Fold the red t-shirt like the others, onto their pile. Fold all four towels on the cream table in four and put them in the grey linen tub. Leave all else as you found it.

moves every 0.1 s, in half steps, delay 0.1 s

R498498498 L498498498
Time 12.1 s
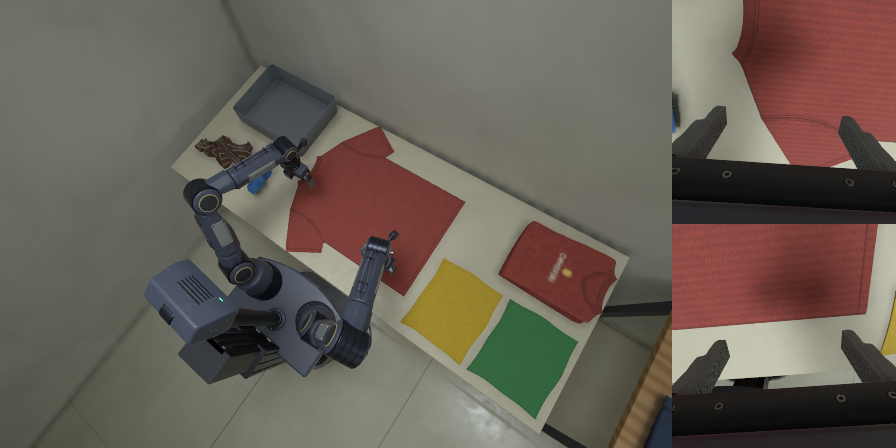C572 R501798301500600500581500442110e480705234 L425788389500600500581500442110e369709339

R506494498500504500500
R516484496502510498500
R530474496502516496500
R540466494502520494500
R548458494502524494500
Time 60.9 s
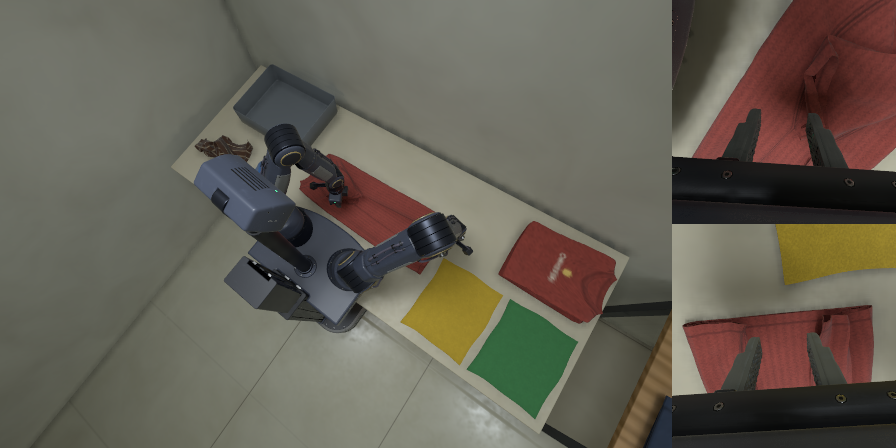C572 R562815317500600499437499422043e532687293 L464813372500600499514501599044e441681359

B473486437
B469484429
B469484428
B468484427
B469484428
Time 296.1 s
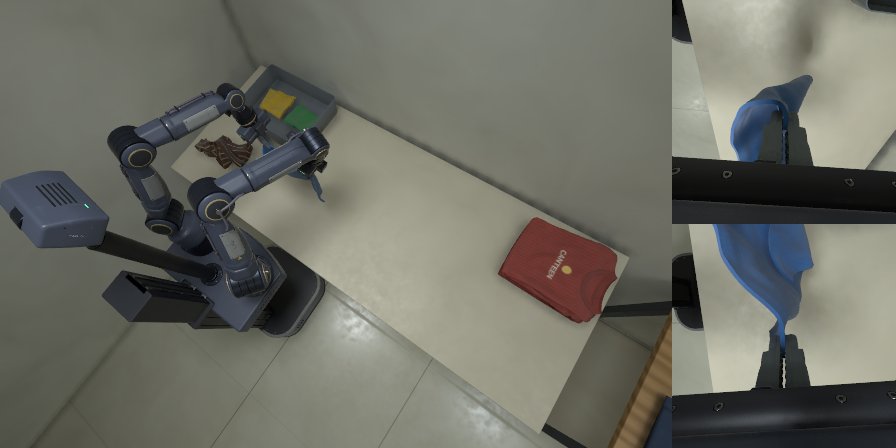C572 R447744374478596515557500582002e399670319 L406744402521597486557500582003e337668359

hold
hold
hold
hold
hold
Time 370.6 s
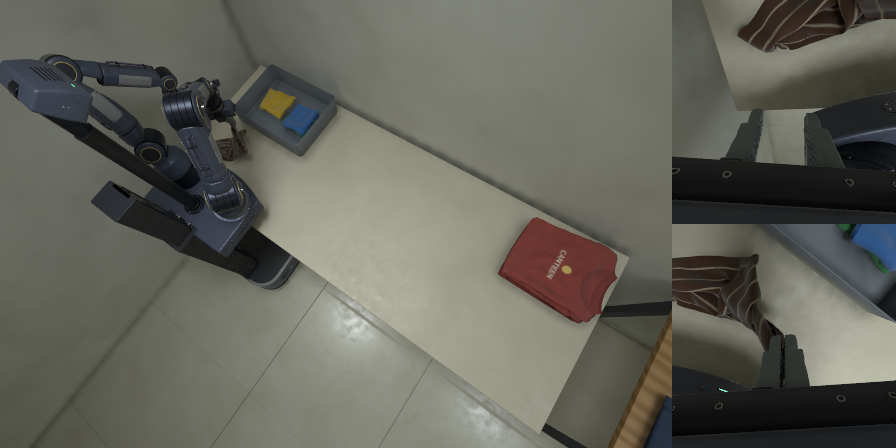C572 R354770450506599510600493504002e372667385 L296776457482597481572500430040e263666431

R518442482508518500500
R518442482508520500500
R520442484506520500500
R520444484506518500500
R520442482508518498500
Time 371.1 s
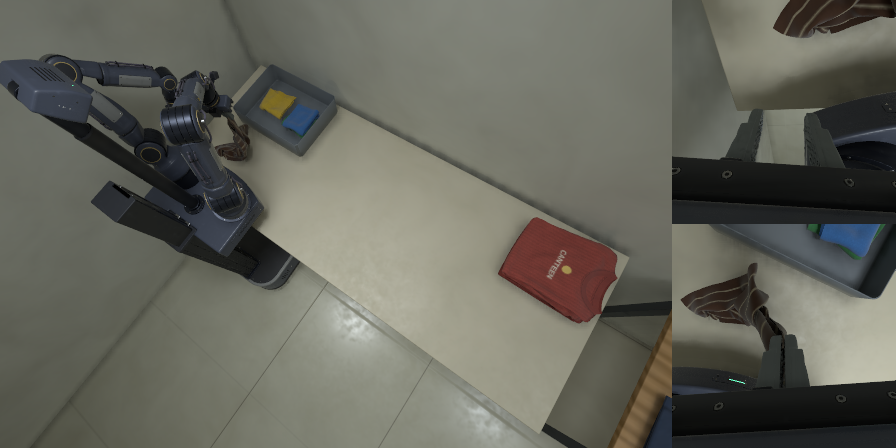C572 R359754446508598516599494486002e376664371 L296776457482597481572500430040e263666431

R522444480508518498500
R522442480508518500500
R522444482508518500500
R524444482506520500500
R524444480506520500500
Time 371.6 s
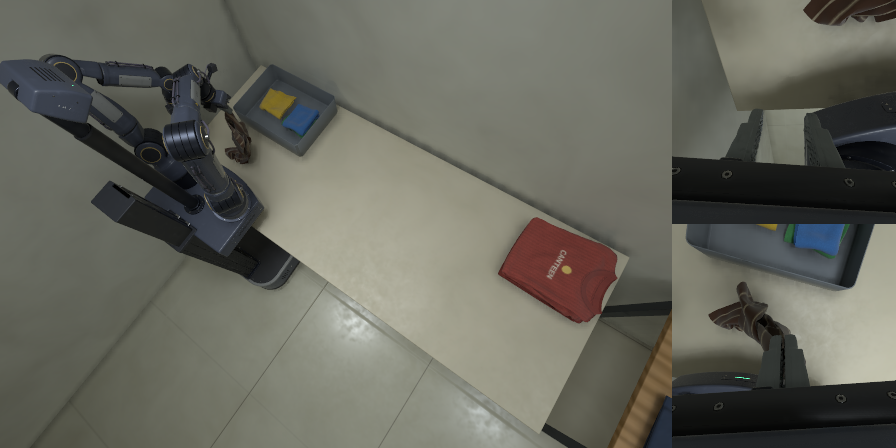C572 R365739442512597521595495470002e381663358 L296776457482597481572500430040e263666431

R524444480508518500500
R526444482508518500500
R526448482506518500500
R522454482506516500500
R520458484506514498500
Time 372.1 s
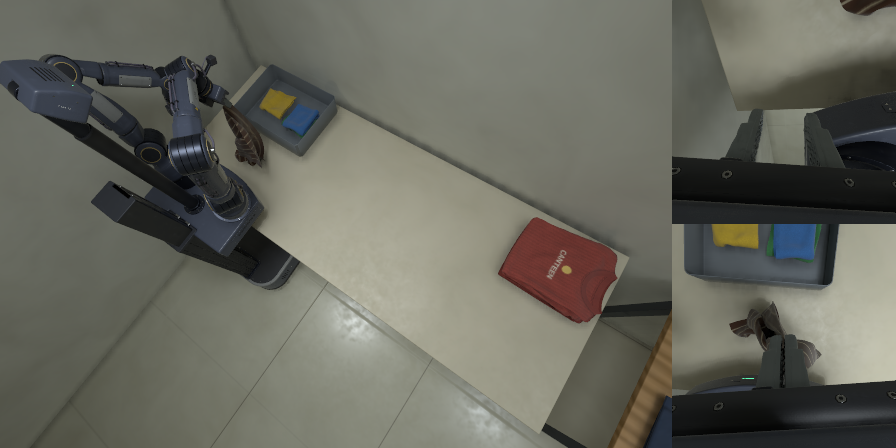C572 R371725437515596525589498454002e385664348 L296776457482597481572500430040e263666431

R518462486504512498500
R516466488504512500500
R514472488504510500500
R512476490504508500500
R510480492502506500500
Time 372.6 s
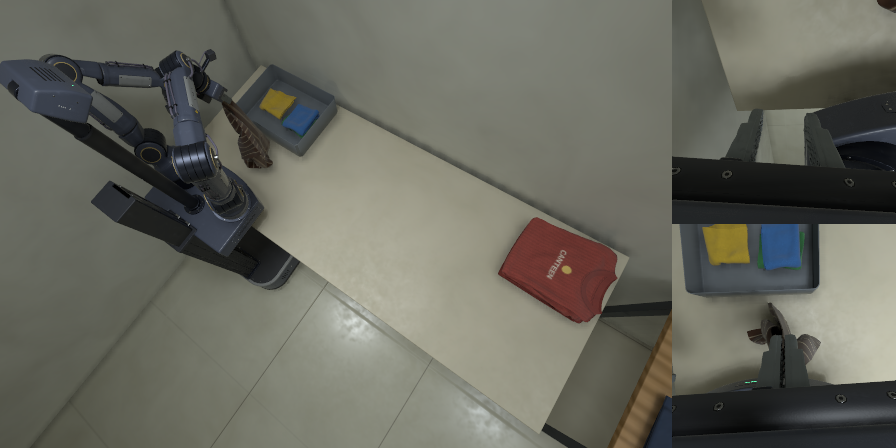C572 R376716434518594528584500445002e388665343 L296776457482597481572500430040e263666431

R506488494502504500500
hold
hold
hold
hold
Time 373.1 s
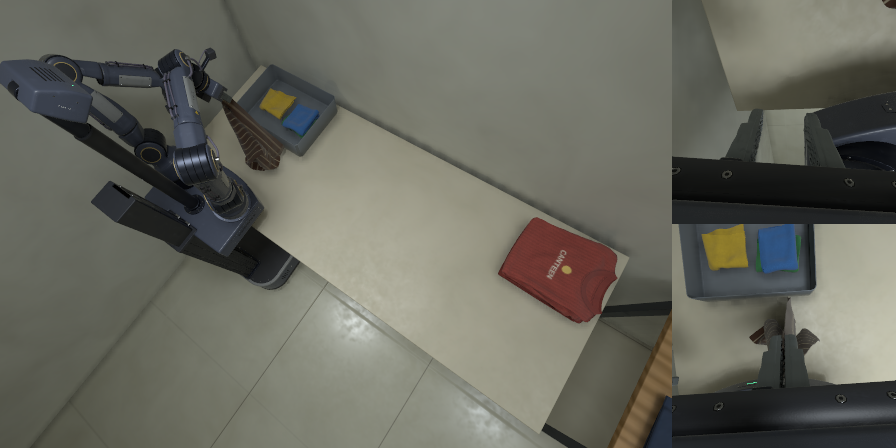C572 R377714433519594528583500444002e389666342 L296776457482597481572500430040e263666431

hold
hold
hold
hold
hold
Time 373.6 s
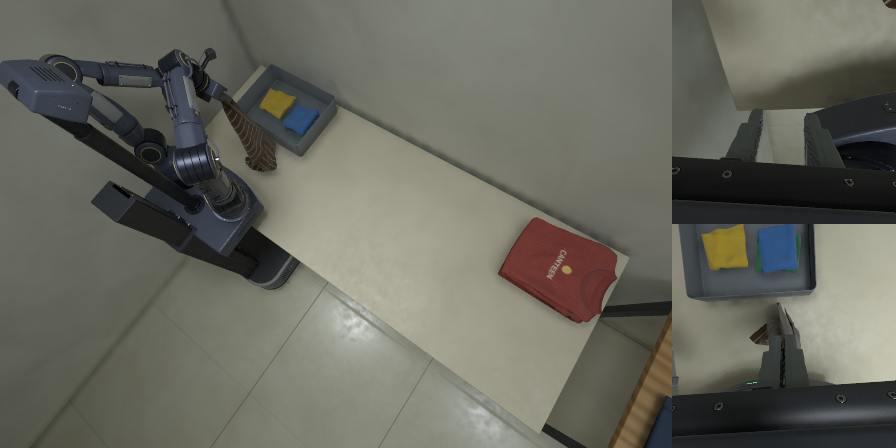C572 R377714433519594528583500444002e389666342 L296776457482597481572500430040e263666431

hold
hold
hold
hold
hold
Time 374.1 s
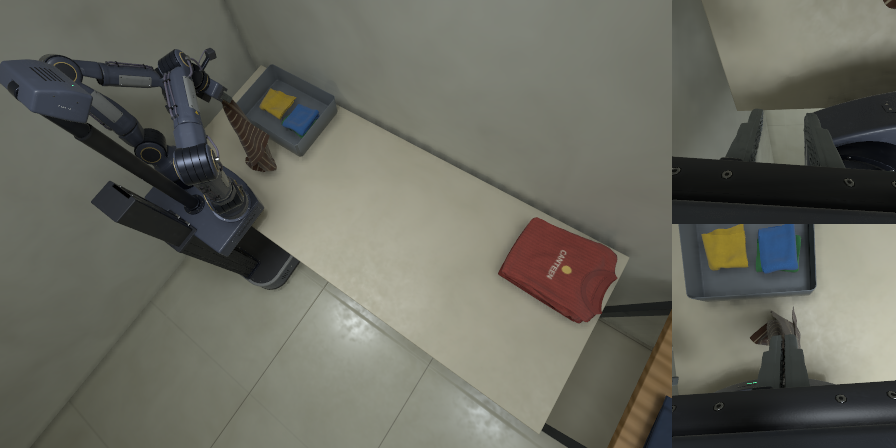C572 R377714433519594528583500444002e389666342 L296776457482597481572500430040e263666431

hold
hold
hold
hold
hold
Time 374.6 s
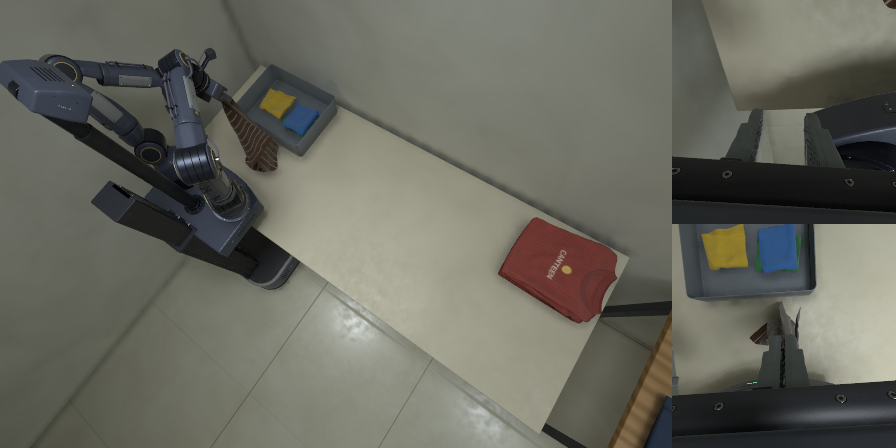C572 R377714433519594528583500444002e389666342 L296776457482597481572500430040e263666431

hold
hold
hold
hold
hold
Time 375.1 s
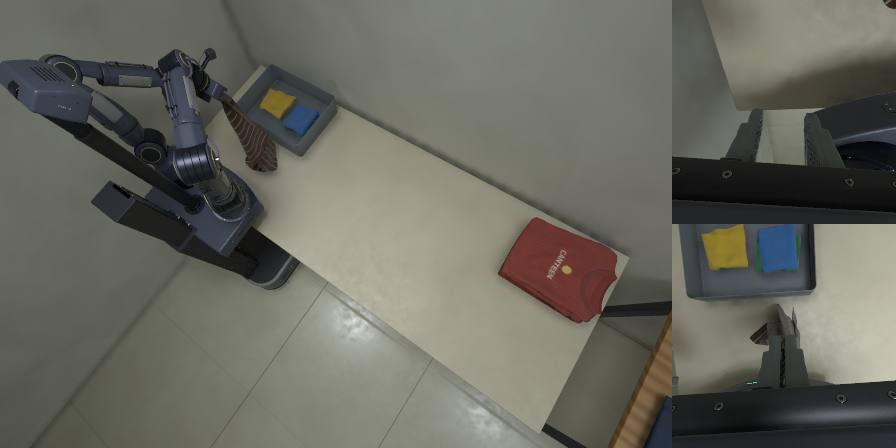C572 R377714433519594528583500444002e389666342 L296776457482597481572500430040e263666431

hold
hold
hold
hold
B500499500
B498494500
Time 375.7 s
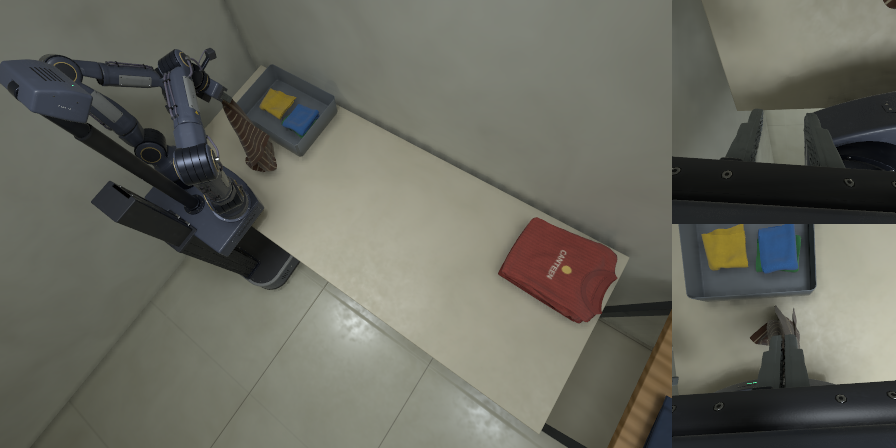C572 R377714433519594528583500444002e389666342 L296776457482597481572500430040e263666431

B495486500
B493477500
B491470500
B488462500
B485456500
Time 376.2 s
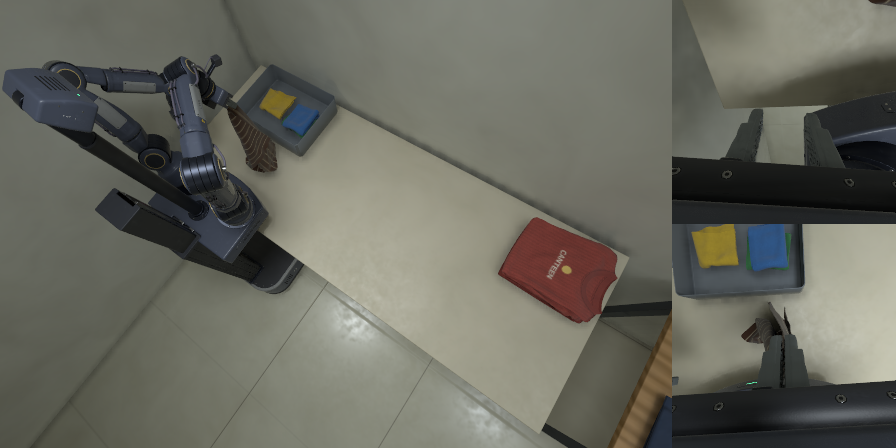C572 R384715425519594528583500444002e394666335 L303776448482597481572500430040e268666424

B484451501
B482445501
B481440500
B479436500
B479435500
